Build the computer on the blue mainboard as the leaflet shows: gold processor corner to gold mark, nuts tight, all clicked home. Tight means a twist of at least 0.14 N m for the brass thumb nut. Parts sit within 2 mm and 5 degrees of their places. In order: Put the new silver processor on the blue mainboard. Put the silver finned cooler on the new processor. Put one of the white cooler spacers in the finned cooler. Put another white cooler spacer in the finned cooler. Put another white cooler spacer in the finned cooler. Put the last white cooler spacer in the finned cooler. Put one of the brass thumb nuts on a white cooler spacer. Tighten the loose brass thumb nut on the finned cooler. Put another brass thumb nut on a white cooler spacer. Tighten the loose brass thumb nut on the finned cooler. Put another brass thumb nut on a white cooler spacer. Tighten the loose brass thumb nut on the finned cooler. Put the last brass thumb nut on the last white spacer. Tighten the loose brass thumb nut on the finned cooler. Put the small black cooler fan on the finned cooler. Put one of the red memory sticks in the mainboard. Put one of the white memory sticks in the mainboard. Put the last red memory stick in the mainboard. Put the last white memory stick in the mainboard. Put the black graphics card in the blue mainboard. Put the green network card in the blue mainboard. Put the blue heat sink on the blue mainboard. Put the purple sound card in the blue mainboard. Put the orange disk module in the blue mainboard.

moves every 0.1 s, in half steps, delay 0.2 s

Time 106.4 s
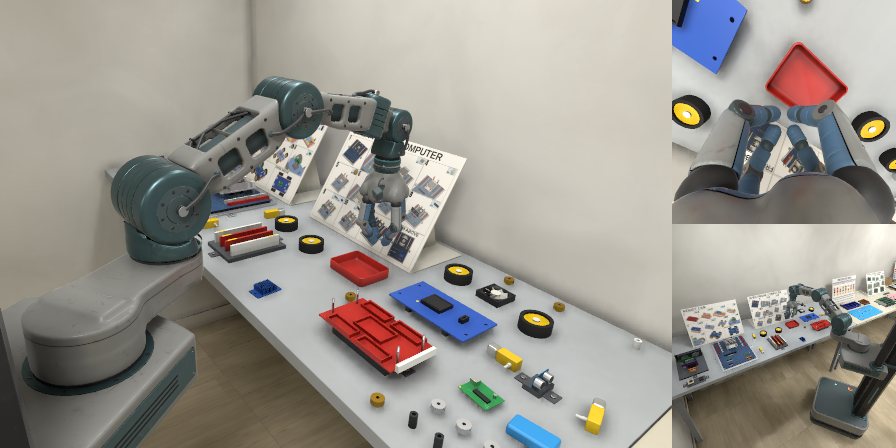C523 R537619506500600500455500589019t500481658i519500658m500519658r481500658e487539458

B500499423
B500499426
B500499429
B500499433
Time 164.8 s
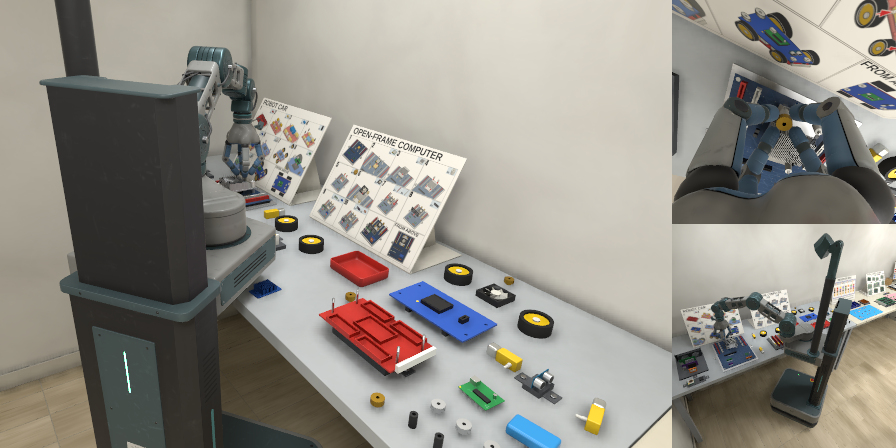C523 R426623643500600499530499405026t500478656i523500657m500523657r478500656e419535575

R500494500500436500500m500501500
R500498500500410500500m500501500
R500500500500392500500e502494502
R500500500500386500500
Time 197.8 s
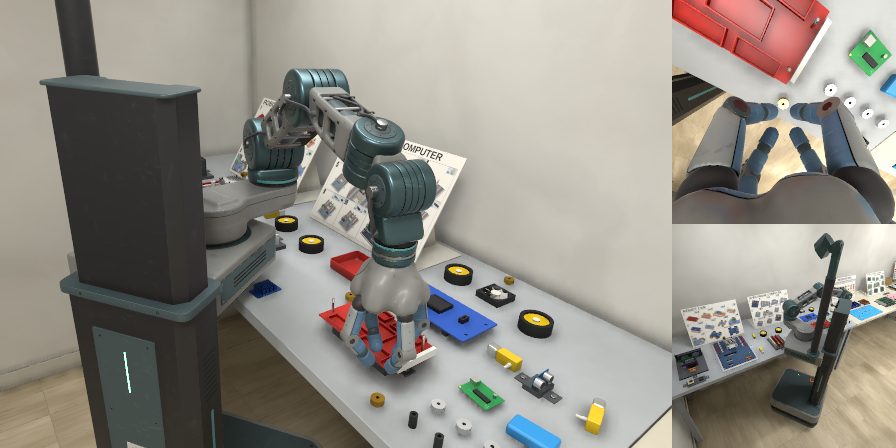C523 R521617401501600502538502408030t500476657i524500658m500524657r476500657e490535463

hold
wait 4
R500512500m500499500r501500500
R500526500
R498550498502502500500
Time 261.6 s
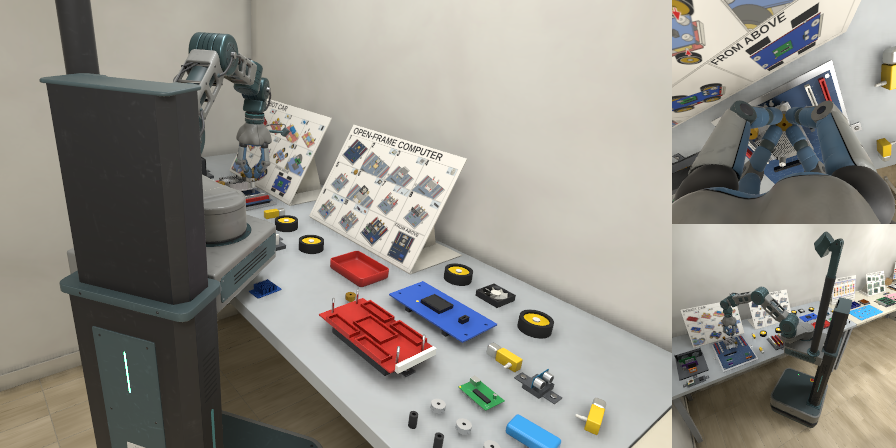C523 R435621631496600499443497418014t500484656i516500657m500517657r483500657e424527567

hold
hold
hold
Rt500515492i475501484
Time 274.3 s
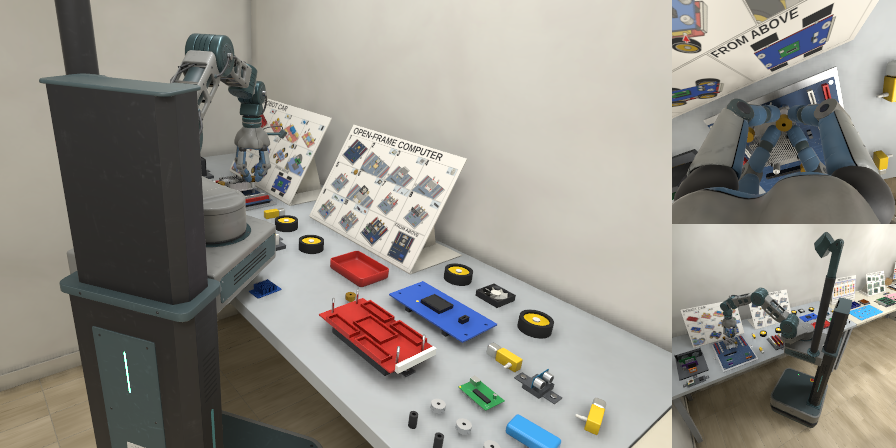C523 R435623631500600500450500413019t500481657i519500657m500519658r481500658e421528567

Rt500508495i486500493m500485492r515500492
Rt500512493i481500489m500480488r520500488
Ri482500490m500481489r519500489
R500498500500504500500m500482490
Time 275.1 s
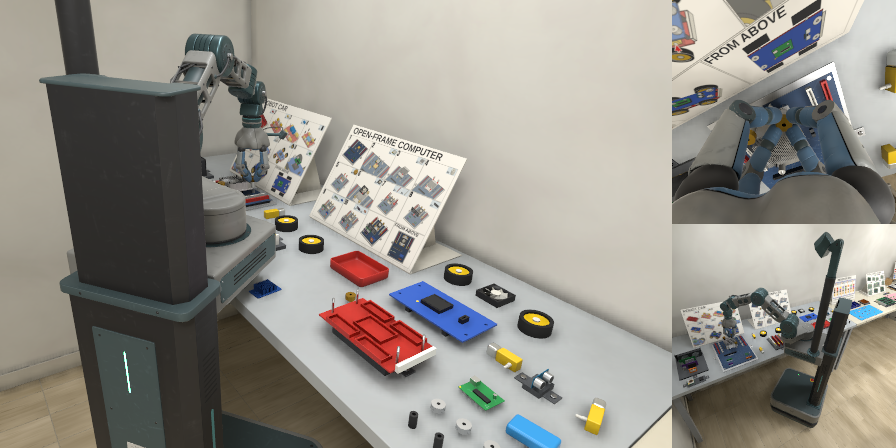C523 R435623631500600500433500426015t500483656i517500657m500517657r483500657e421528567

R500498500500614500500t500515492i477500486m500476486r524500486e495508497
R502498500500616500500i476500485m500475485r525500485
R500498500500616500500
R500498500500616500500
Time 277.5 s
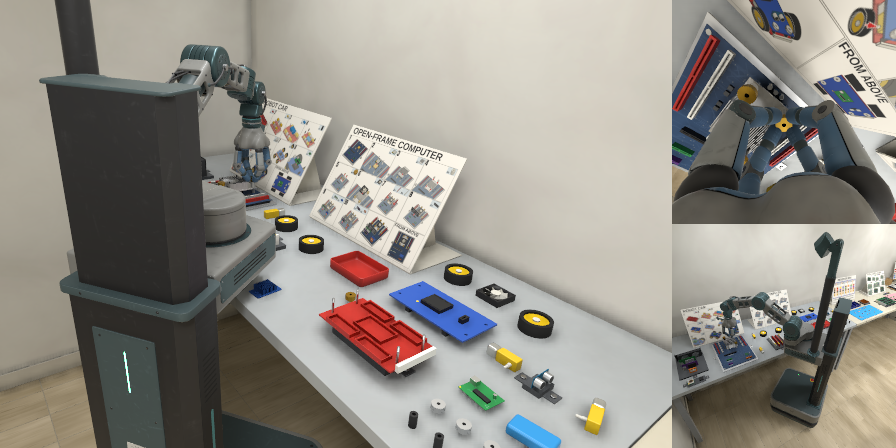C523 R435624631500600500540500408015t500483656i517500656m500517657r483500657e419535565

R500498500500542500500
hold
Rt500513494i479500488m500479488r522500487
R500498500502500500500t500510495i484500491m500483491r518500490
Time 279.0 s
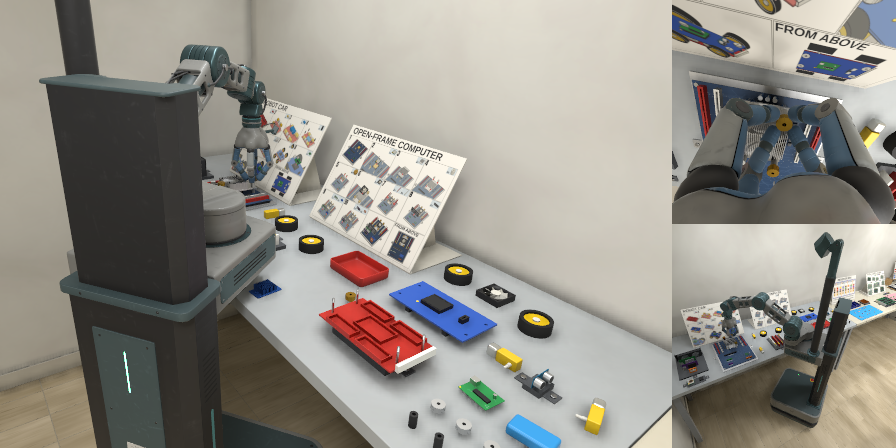C523 R435623631500600500506500400025t500478657i522500657m500522657r478500657e419534565

R502494500t500498501r498500500
R502488500500496500500
R500488500500472500500m500501500
R500492500500442500500i501500501e497504496
R500496500500414500500e500502500
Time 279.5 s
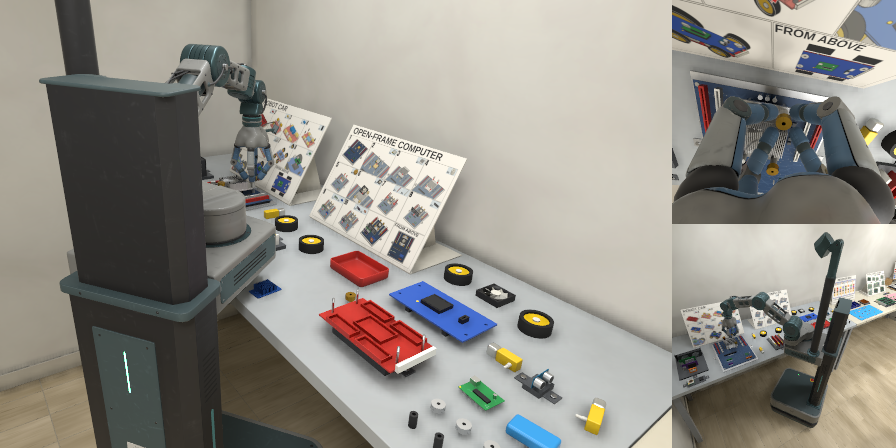C523 R435622631500600500509500400029t500476658i524500657m500524657r476500657e419533564

R500498498498394500500
R502500500498386500500
R500500500500384500500
R500500500502384500500e500500500
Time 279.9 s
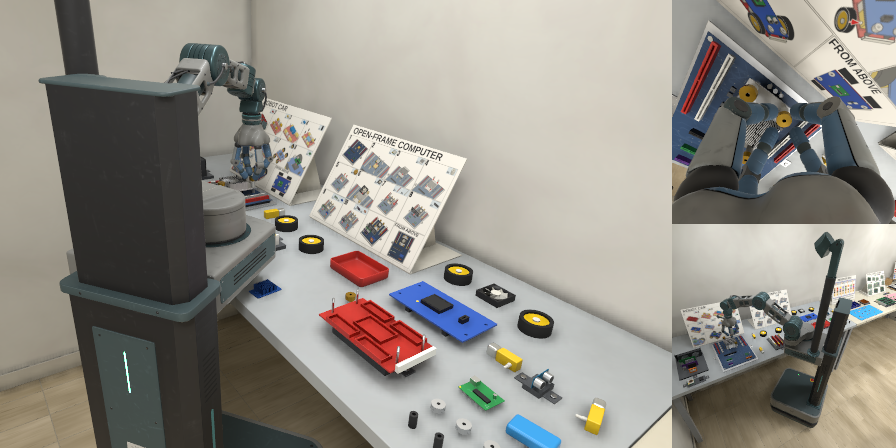C523 R435621631500600500569500428029t500476658i525500658m500524657r476500657e419533565

R500500500500384500500
R500500500500384500500
R500500500500384500500
R500500500500384500500e500500500
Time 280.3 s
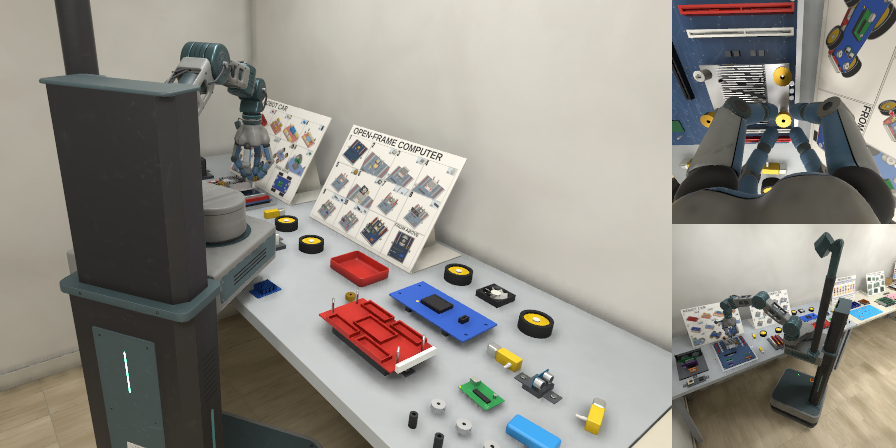C523 R435621631500600500600500506029t500476658i525500658m500524657r476500657e419532565

R500500500500384500500
R500500500500386500500
R502500500500386498500
R500498500500384498500
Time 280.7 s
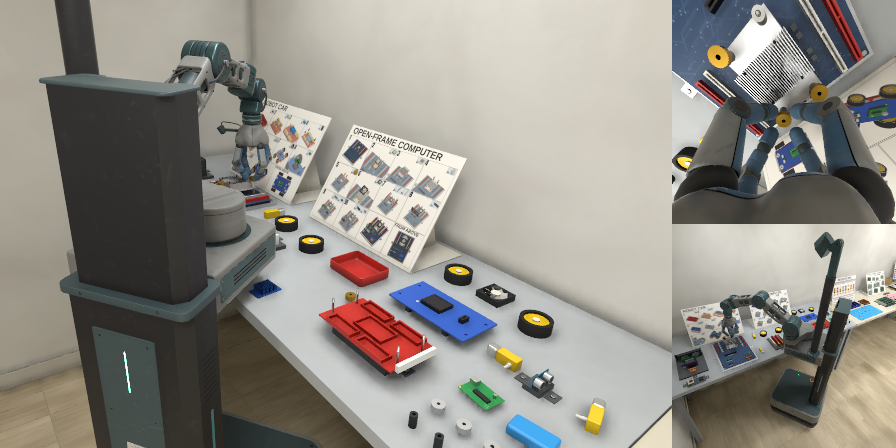C523 R435621631500600500560500580029t500476658i525500658m500524657r476500657e420531565

R498500500500384500500e500502502
R500500500500384500500
R502500500500384500500
R500500500500384498500
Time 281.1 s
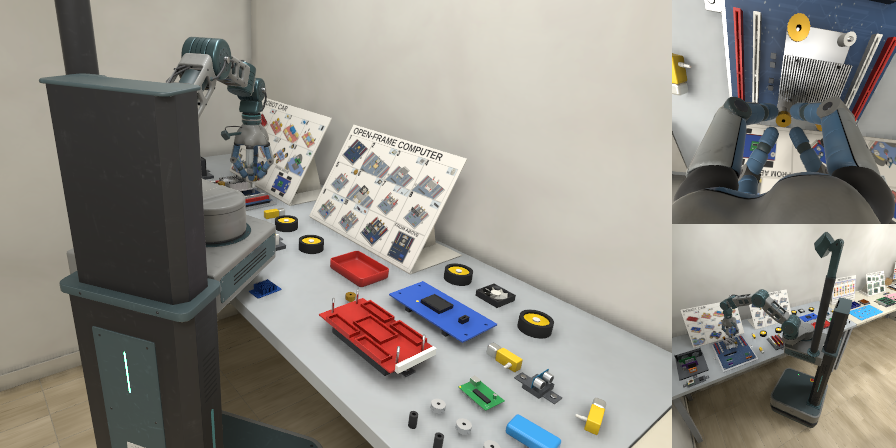C523 R435621631500600500478500598029t500476658i525500658m500524657r476500657e420530565

R500500500500386498500
R498498498500384500500e500500500
R502500500500384500500
R500500500500384498500
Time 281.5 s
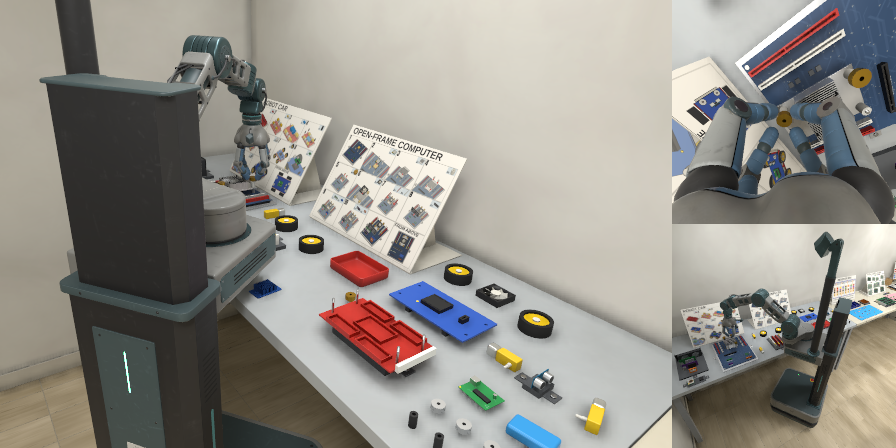C523 R435621631500600500412500547029t500476658i525500658m500524657r476500657e420529565

R500500500500386498500
R500500500500386500500
R502500500500388500500e502498502
R500506500500402500500
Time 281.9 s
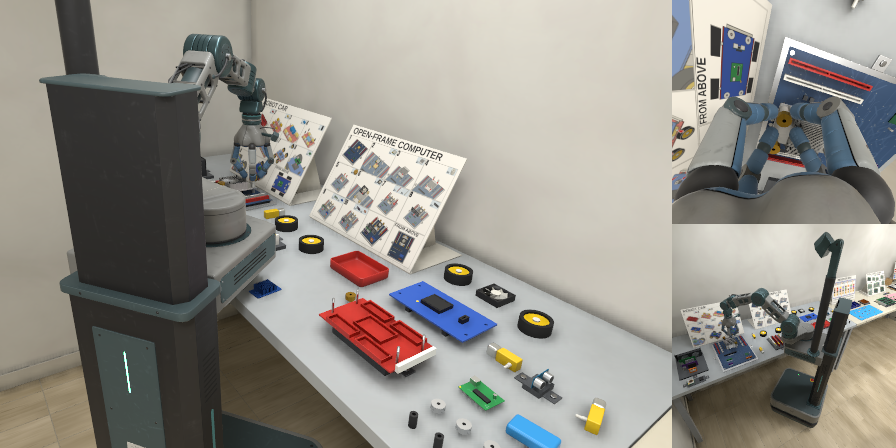C523 R435621631500600500404500473029t500476658i525500658m500524657r476500657e420528566

R500512498500426500500
R500510500500458500500
R502506500
R500504500
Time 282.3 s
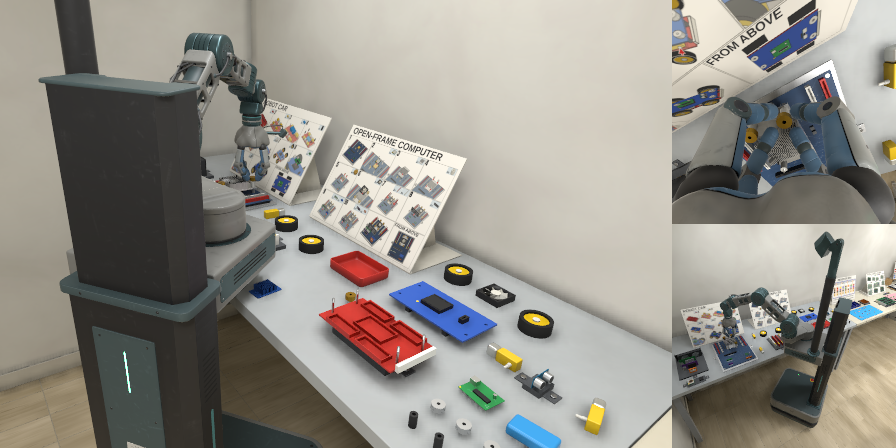C523 R435623631500600500445500417029t500476658i525500658m500524657r476500657e421528567

hold
Rm500501501
hold
Rt500505500i494500500m500497501r505500500
hold
Rt500506500i494500500m500496501
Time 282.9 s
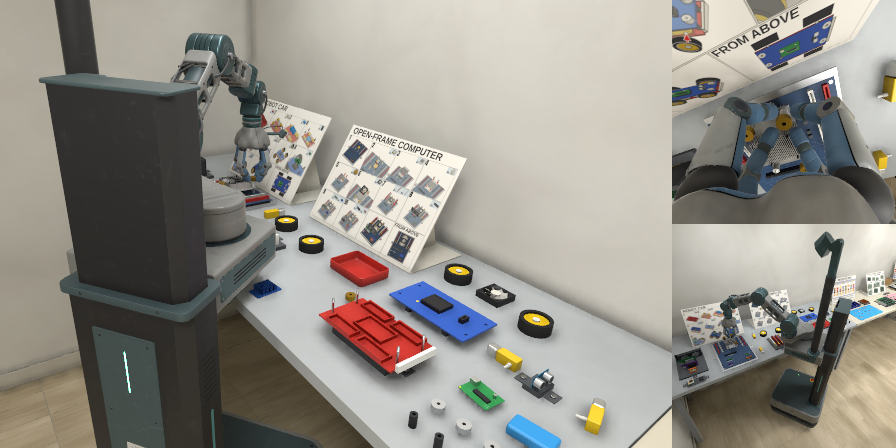C523 R435623631500600500450500413029t500476658i525500658m500524657r476500657e421528567

Rt500506500i494500500m500495500r505500500
Rt500506500i494500500m500495500r505500500
Rt500503498i495500497m500495497r504500498
Rt500510494i485500491m500485492r514500492
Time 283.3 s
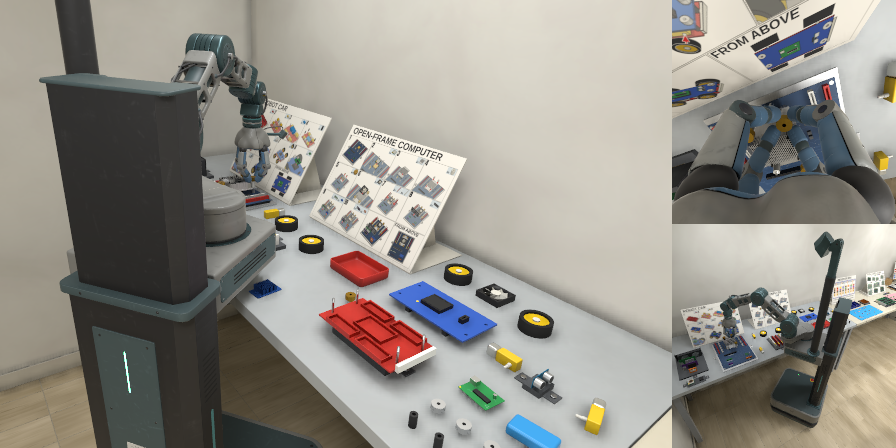C523 R435623631500600500450500413019t500482658i519500658m500520658r480500658e421528567

Rt500516490i476500484m500476485r524500485
R500498500500504500500t500518489i473500483m500473484r526500484
R500498500500528500500t500517490i474500484
R500498500500558500500t500516491m500475485
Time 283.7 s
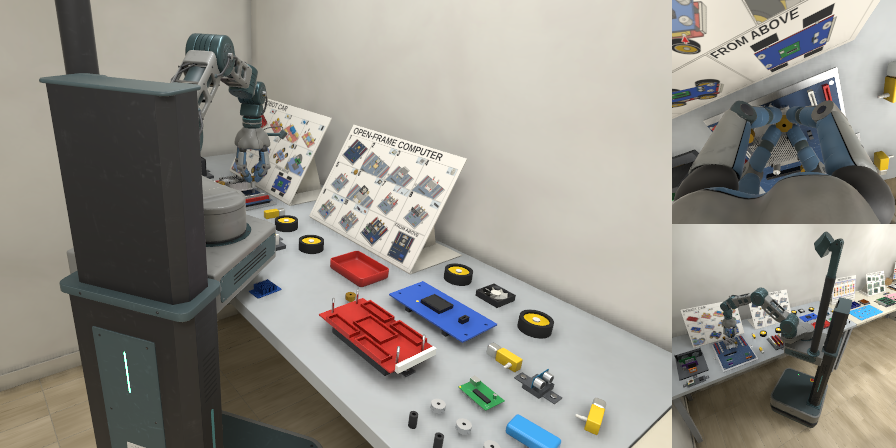C523 R435624631500600500450500414016t500484657i517500657m500518657r482500657e421528567

R500496500500586500500
R500496500500606500500e495508495
R500498500500614500500
R498498500500616500500
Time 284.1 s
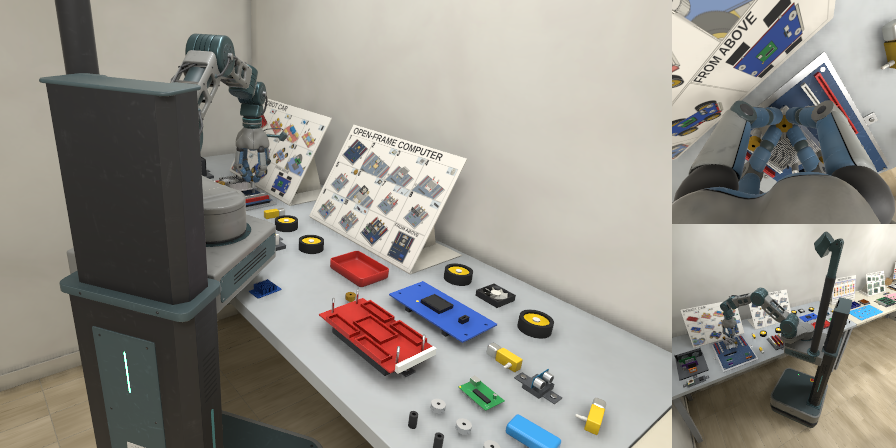C523 R436624631500600500421500439015t500484656i517500657m500518657r483500656e421528567

R498498500500616500500
R500496500500616500500e495508497
R500496502500614500500
R500498502500614500500
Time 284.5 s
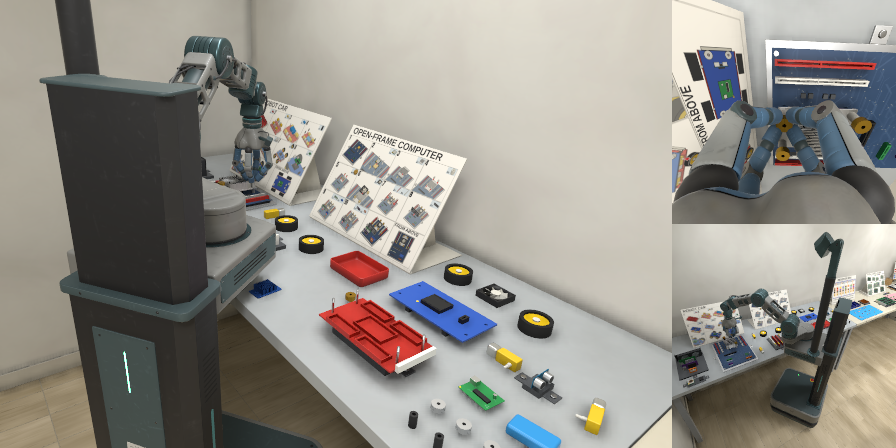C523 R435624631500600500405500531015t500484656i517500657m500518657r483500656e420530566

R500498502500616500500
R500496502502616500500e495508495
R500498502502616500500
R500498502500616500500
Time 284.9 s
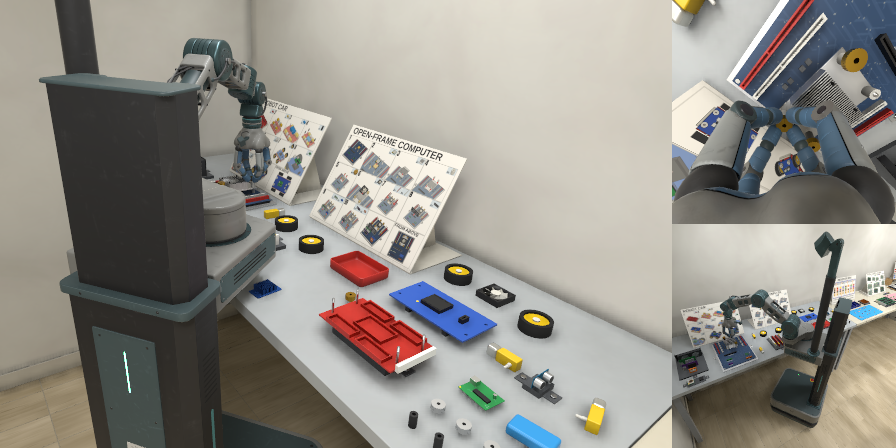C523 R435624631500600500452500588015t500484656i517500657m500518657r483500656e420531566

R500498502500616500500
R502496502500616500500
R502496502502616500500e497506494
R502498502502616500500
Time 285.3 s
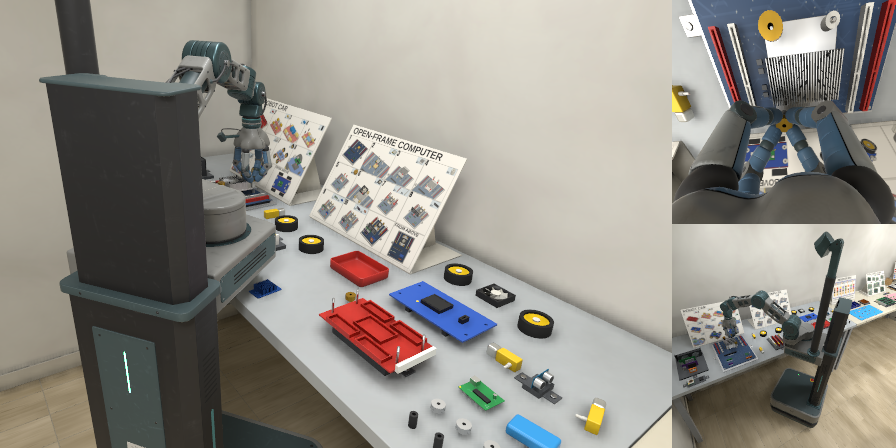C523 R435624631500600500535500594015t500484656i517500657m500518657r483500656e419532566

R502498500502616500500
R502498500500616502500
R502496500500616502500e502506498
R502498500500616500500
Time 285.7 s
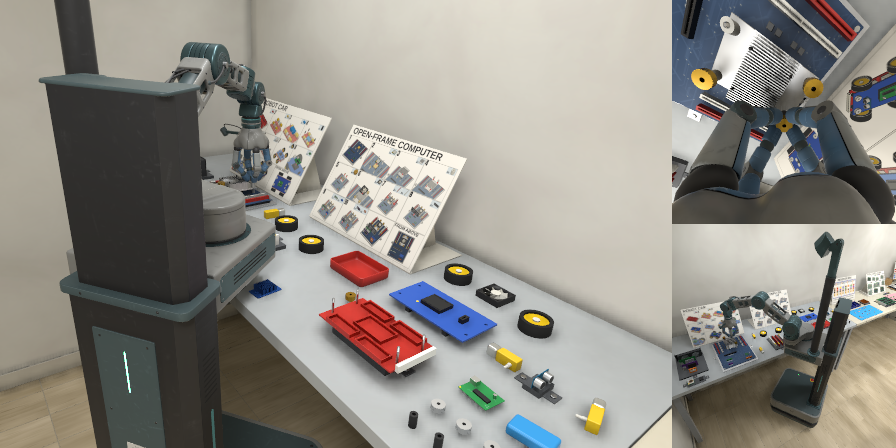C523 R435624631500600500597500524015t500484656i517500657m500518657r483500656e419533565

R502498500500616500500
R502498500500616500500
R502496498500616500500e497506496
R502496498500614500500
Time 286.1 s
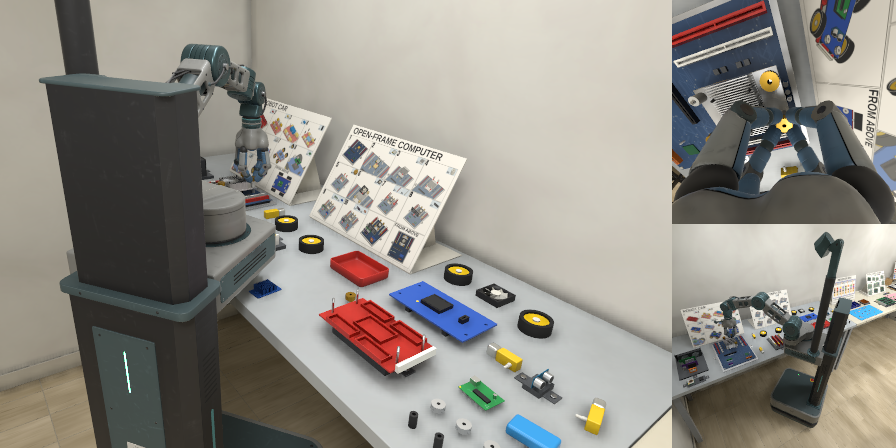C523 R435624631500600500587500451015t500484656i517500657m500518657r483500656e419534565

R502498498500598500500
R502498498500574500500
R500496498500542500500
hold
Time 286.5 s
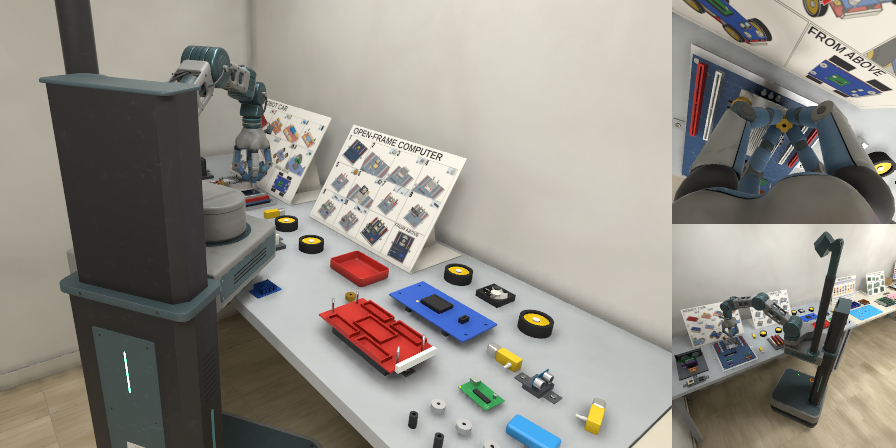C523 R435624631500600500524500403015t500484656i517500657m500518657r483500656e419535565

hold
hold
Rt500508496i487500493m500487493r513500493
Rt500501500i499500500m500501500r499500500
Rt500498500i502500500m500502500r498500500
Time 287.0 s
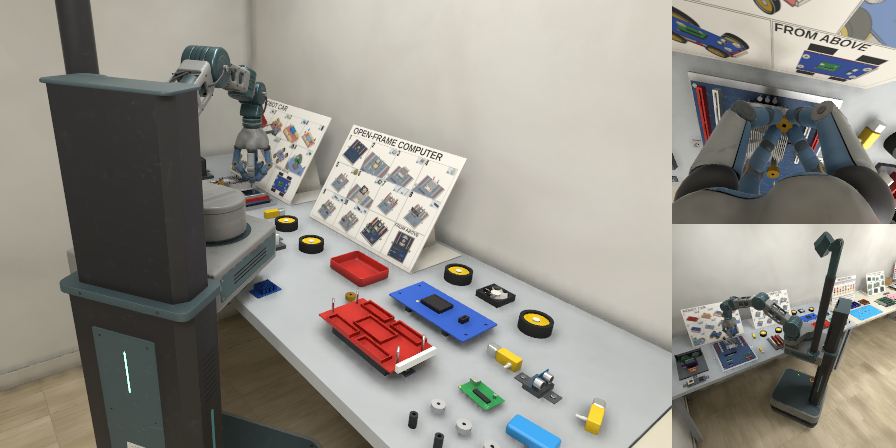C523 R435624631500600500505500400015t500484656i517500657m500518657r483500656e419535565

Rt500496500i504500500m500504500r496500500
Rt500496499i504500499m500504499r496500499
R500500500m500503500r497500500
Rt500497500i503500500
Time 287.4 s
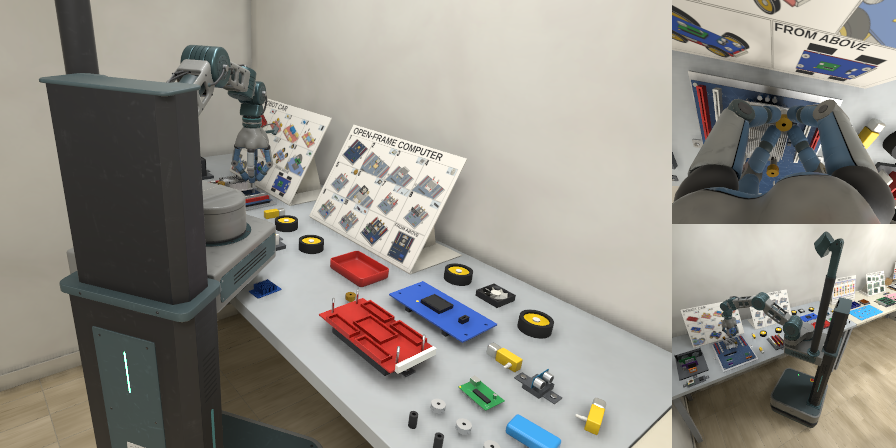C523 R435623631500600500506500400023t500480657i520500657m500522657r479500657e419534565

Rm500501501r499500501
R500496500t500498501i502500501r499500501
R500490500t500498501r499500501
R500488500500484500500m500501500r499500500
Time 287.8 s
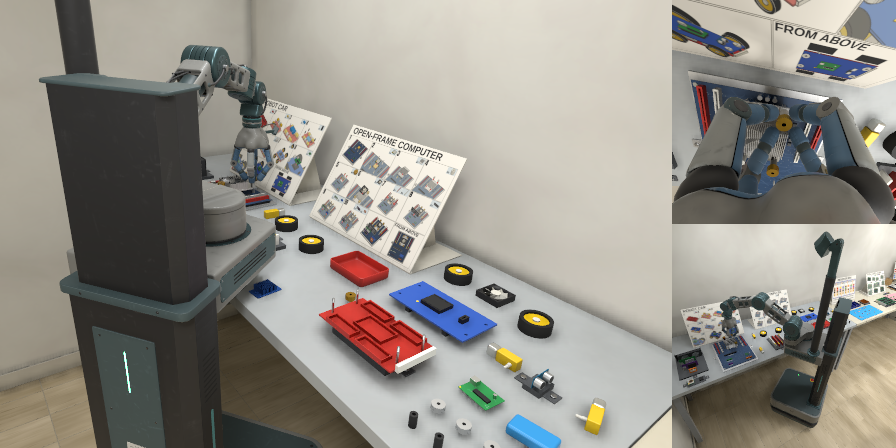C523 R435623631500600500506500400028t500477657i523500657m500524657r477500657e419534565

R500490500500458500500i501500500
R500496500500428500500e497504494
R502498500500402500500
R500500498500388500500
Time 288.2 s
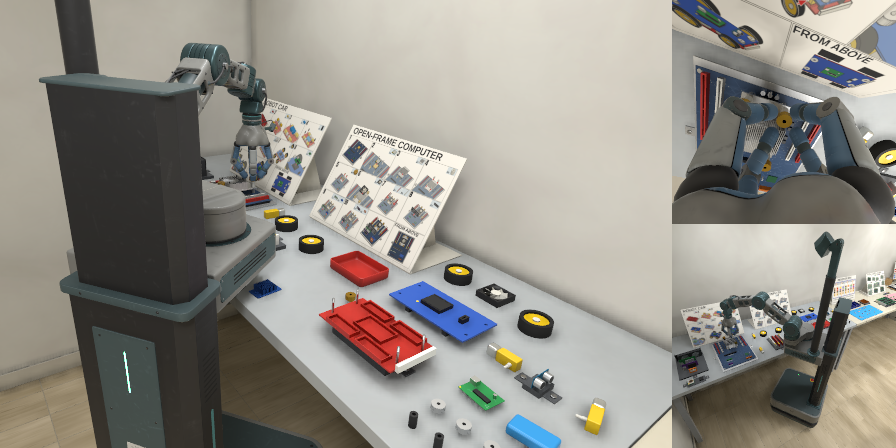C523 R435621631500600500535500406030t500476657i524500657m500524657r476500657e419534564

R502500500500386500500
R500500500500384500500
R500498500500384500500e500498498
R500500500500384500500
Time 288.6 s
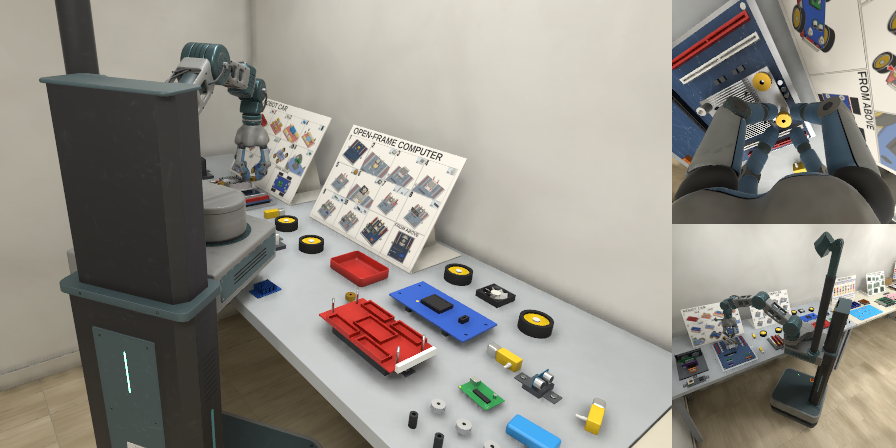C523 R435621631500600500593500464030t500476658i524500657m500525657r476500657e419532565

R500500500500384500500
R502500500500386500500
R502500500500386500500e502496500
R500500500500384500500
